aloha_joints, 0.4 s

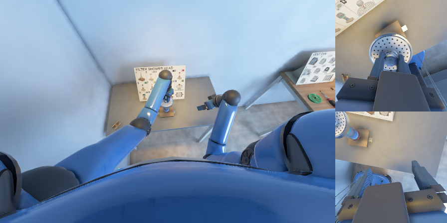R joints 22 1 129 18 -109 -33, 458 -299 275, 41 15 -90, 34 -94 0, 94. L joints -28 38 65 0 -102 -14, 584 -57 208, 1 -1 -100, -68 -73 0, 31. Torso joints 797. Base. Camera 96 -8 905, 48 -6 -88, -12 -99 0
[-0.495, 0.660, 1.133, 0.001, -1.783, -0.251, 0.33, 0.388, 0.014, 2.259, 0.317, -1.910, -0.576, 1.00, 0.797, 0.000, 0.000, 0.000]

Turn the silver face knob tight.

[-0.496, 0.657, 1.137, 0.000, -1.790, -1.195, 0.21, 0.388, 0.013, 2.261, 0.317, -1.910, -0.576, 1.00, 0.797, 0.000, 0.000, 0.000]
